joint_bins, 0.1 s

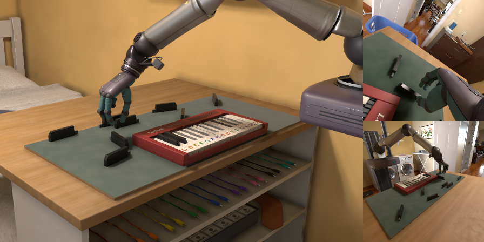R joints -37 67 -27 62 -106 -54 81, 610 356 82, 0 -1 -100, 15 99 -1, 22, tips 15 28 124, 24 65 125, 6 66 125, -10 40 66, -21 39 59. Torso joints 727. Base. Camera -355 1107 496, 65 -69 -32, -72 -69 3

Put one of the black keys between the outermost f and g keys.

128 128 128 128 128 128 128 58 128 128 128 128 128 128 128 128 128 128 128 128 128 128 128 128 128 128 128
